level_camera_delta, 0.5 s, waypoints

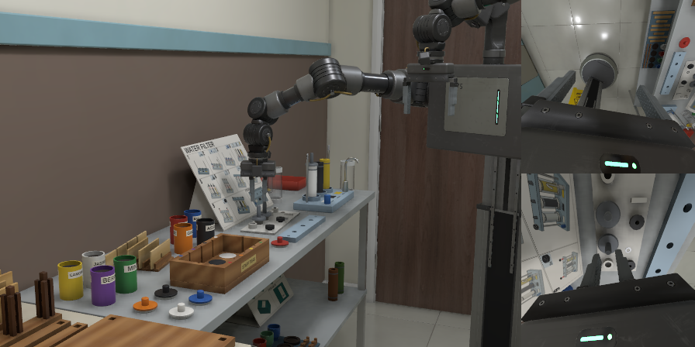R -8 432 2034, 1 100 1, 99 -1 -11, 26. L 438 120 1660, 0 100 0, -79 0 62, 110. Base. Camera 528, 0 17 99, 100 0 0

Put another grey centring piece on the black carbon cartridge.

R500538500500500501500 L500500500 B500500500
